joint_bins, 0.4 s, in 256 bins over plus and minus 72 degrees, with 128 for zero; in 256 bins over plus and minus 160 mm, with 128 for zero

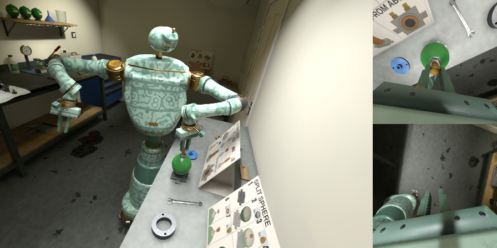R joints 65 94 -74 135 -144 90 11, 335 -424 222, 29 -18 -94, 12 -97 22, 19. L joints 85 47 -94 120 -130 102 74, 376 182 194, 0 0 -100, 53 -85 0, 23. Torso joints 466. Base. Camera 1117 62 733, -88 13 -47, 7 99 14

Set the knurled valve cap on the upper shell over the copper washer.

128 128 128 128 128 128 128 44 127 128 128 128 127 127 128 0 128 128 128 128
